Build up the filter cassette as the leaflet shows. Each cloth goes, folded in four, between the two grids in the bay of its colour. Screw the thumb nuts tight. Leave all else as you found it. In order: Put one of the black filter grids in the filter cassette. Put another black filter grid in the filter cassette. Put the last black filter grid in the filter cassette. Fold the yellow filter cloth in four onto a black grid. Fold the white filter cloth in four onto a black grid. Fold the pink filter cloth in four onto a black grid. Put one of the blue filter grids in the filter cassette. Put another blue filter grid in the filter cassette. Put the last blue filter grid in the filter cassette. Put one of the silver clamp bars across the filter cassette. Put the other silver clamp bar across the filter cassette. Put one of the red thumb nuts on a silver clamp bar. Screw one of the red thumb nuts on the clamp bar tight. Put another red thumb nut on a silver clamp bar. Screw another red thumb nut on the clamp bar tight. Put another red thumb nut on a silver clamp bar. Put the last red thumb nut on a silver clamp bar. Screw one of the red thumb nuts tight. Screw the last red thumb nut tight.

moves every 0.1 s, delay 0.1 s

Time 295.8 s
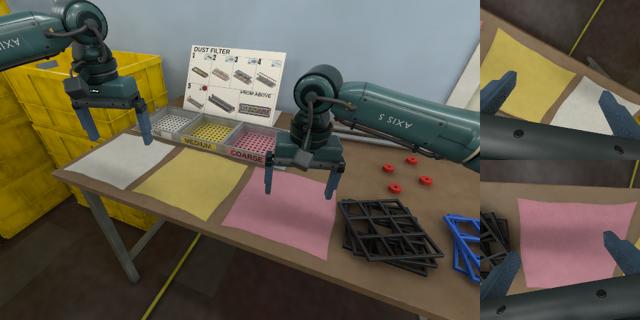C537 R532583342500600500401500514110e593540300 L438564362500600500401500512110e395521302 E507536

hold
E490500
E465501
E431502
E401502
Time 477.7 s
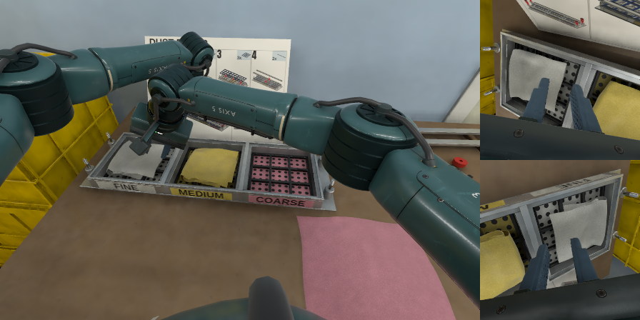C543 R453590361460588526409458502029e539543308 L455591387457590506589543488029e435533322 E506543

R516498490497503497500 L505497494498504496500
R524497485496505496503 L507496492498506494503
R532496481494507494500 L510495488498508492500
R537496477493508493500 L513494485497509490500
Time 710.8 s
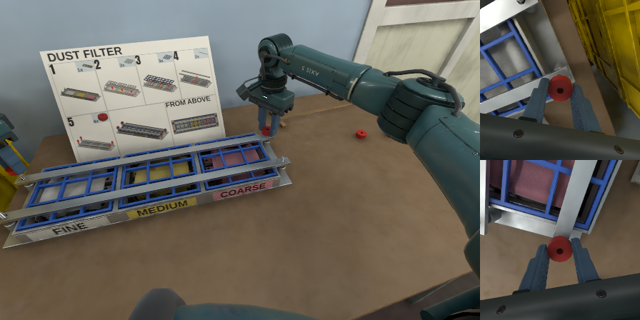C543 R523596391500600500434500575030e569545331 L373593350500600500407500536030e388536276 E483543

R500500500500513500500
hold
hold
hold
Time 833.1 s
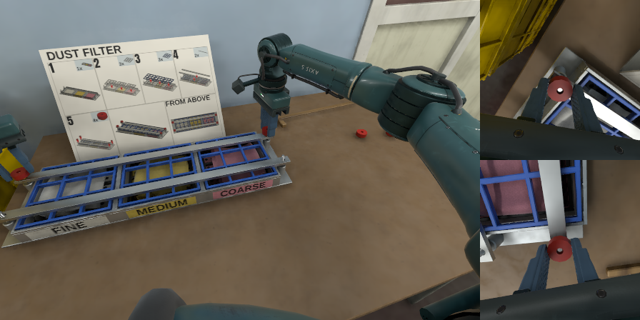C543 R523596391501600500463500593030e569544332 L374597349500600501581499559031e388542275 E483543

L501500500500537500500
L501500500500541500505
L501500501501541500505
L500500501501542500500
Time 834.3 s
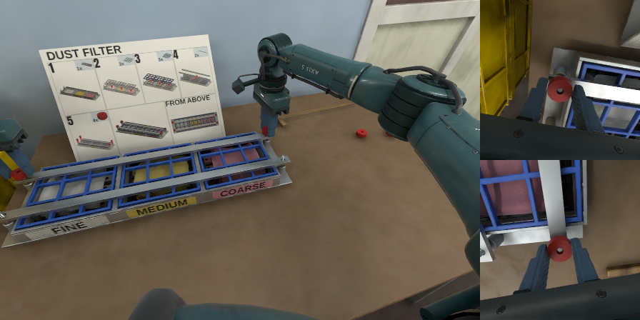C543 R523596391501600500463500593030e569544332 L374597350500600500598500522043e388542276 E483543

hold
hold
hold
L500500500500488500500
L500500500500466500500
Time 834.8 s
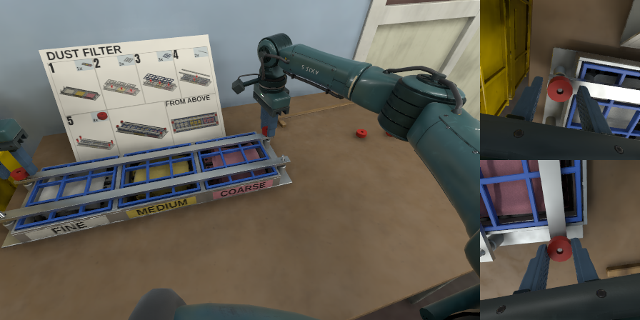C543 R523596391501600500463500593030e569544332 L374597350500600500596500527046e388541276 E483543

L500500500499449500500
L500500500499443500500
L501500500499442500500
L500500499500454500500
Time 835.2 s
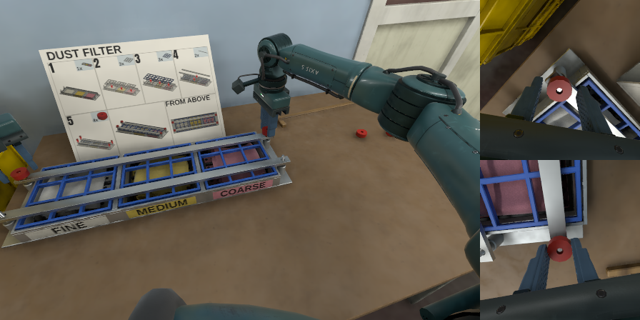C543 R523596391501600500463500593030e569544332 L374597350500600500549500587046e388542276 E483543

L500500500500477500500
L499500500
L500500500
hold
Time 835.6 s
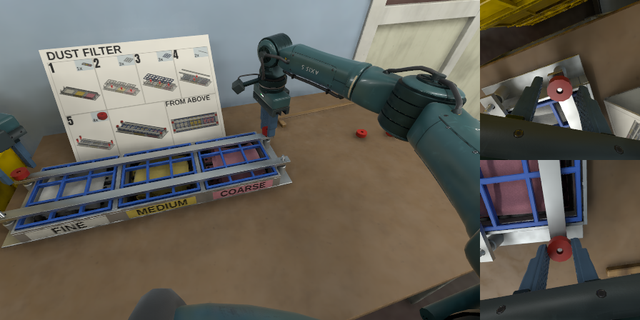C543 R523596391501600500463500593030e569544332 L374597349500600500531500595046e388542276 E483543

hold
L500500500500500500495
hold
L500500500500500500495
hold
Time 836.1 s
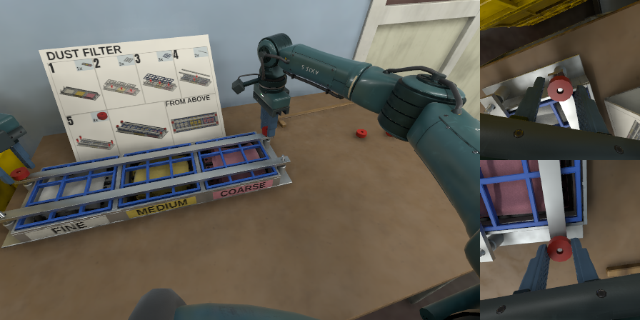C543 R523596391501600500463500593030e569544332 L374597349500600500530500595036e388542276 E483543

L500500500500500500495
hold
L500500500500500500495
hold
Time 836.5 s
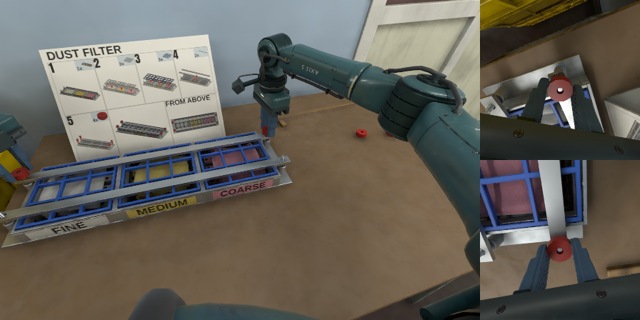C543 R523596391501600500463500593030e569544332 L374597349500600500531500595030e388542276 E483543

hold
hold
L500500500500500500495
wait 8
L500500500500502500500
L500500500500506500500
L500500500500510500500
L500500500500512500500
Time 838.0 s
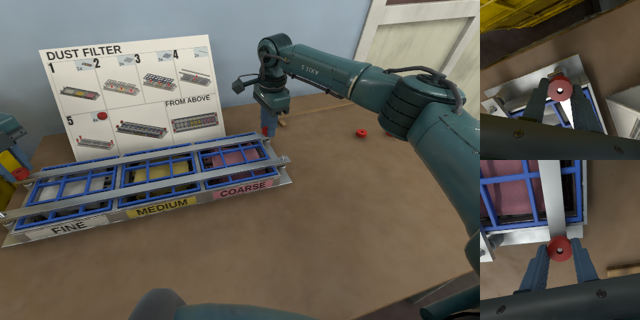C543 R523596391501600500463500593030e569544332 L374597349500600500536500593030e388542276 E483543

L500500500500511500505
L500500500500512500500
L500500500500511500500
L500500500500508500500
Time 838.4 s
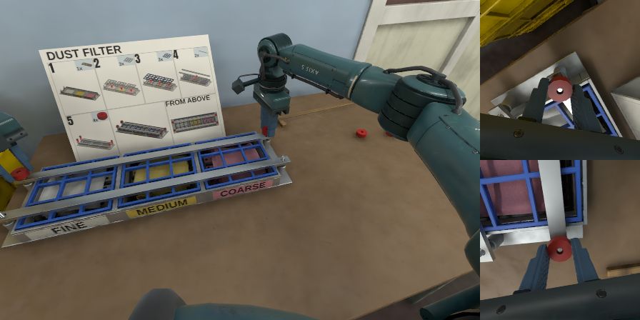C543 R523596391501600500463500593030e569544332 L374597349500600500551500586030e388542276 E483543

L500500500500506500500
L500500500500505500500
L500500500500505500500
L500500500500505501500
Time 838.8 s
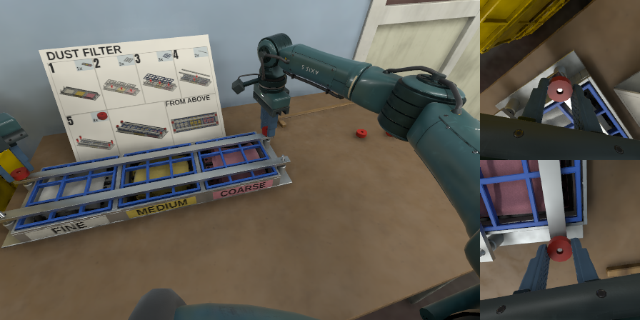C543 R523596391501600500463500593030e569544332 L374597349500600500557500582031e388542276 E483543

L500500500500504501500
L500500500500504500505
L500500500500505500500
L500500500500499500500
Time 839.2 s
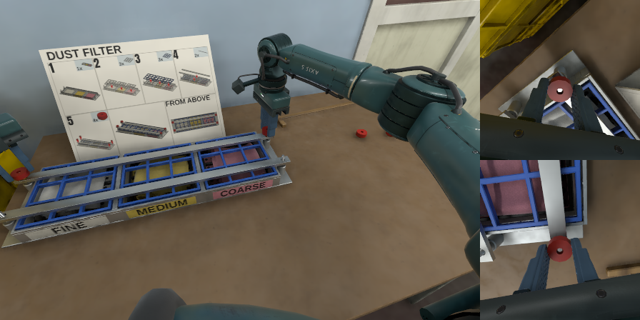C543 R523596391501600500463500593030e569544332 L374597349500600500561501579031e388542276 E483543

hold
hold
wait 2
L500500500500500500514
hold
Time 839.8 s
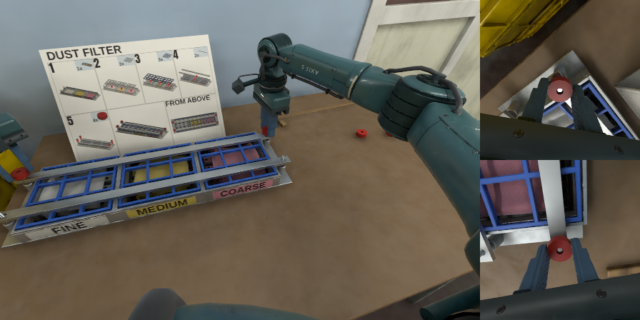C543 R523596391501600500463500593030e569544332 L374597349500600500559501581031e388542276 E483543

hold
hold
hold
hold
L500500500500491500500
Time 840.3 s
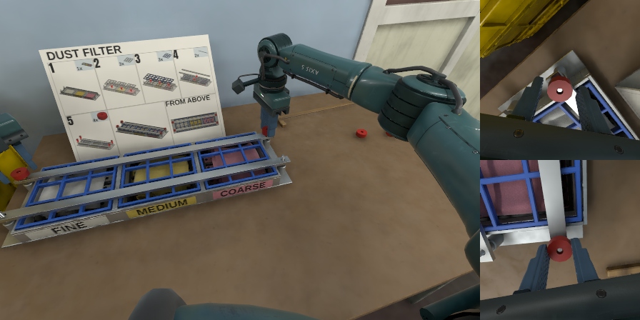C543 R523596391501600500463500593030e569544332 L374597349500600500559501581045e388542276 E483543

L500500500500474500500
L500500500500471500500
L500500500500483500500
hold
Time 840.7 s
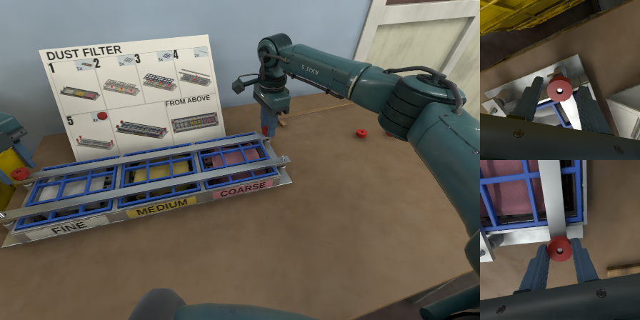C543 R523596391501600500463500593030e569544332 L374597350500600500532500595045e388542276 E483543

hold
L500500499
hold
hold
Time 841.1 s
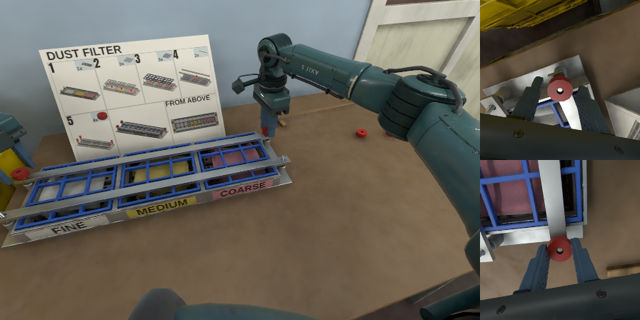C543 R523596391501600500463500593030e569544332 L374597349500600500531500595045e388542276 E483543

hold
L500500500500500500460
L500500500500500500460
L500500500500500500460
L500500500500500500467
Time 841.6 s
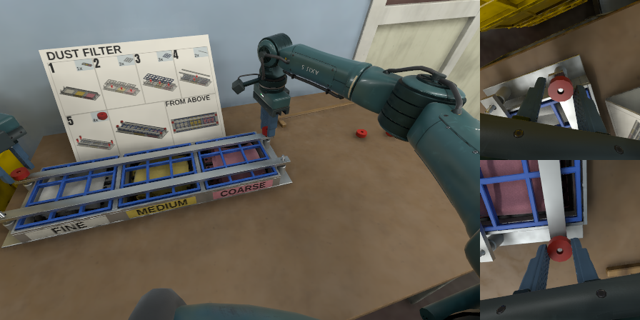C543 R523596391501600500463500593030e569544332 L374597349500600500531500595030e388542276 E483543

L500500500
hold
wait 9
L500500500500502500500
L500500500500507500500
